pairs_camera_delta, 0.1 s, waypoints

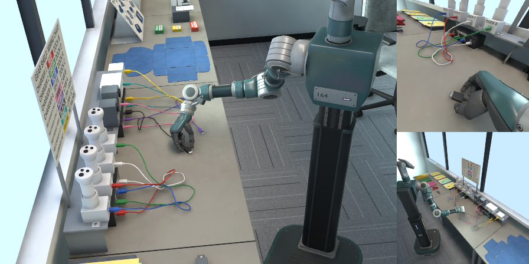R -50 62 1944, 29 94 19, -84 34 -42, 19, tips 16 23 124, 16 70 125, 6 43 74, -10 40 66, -21 39 60. Base. Camera 1168, -5 -82 -57

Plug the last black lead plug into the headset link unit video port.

position x=+1 y=+4 z=+1 rotation rx=-0.1 ry=+0.0 rz=-0.1 grip=-1 thumb thumb_x=-1 thumb_y=+1 thumb_z=-1 index index_x=+0 index_y=+0 index_z=+0 middle middle_x=+0 middle_y=+0 middle_z=+0 ring ring_x=+0 ring_y=+0 ring_z=+0 little little_x=+1 little_y=+0 little_z=+0 | base forward=+0 left=+0 turn_left=+0.0
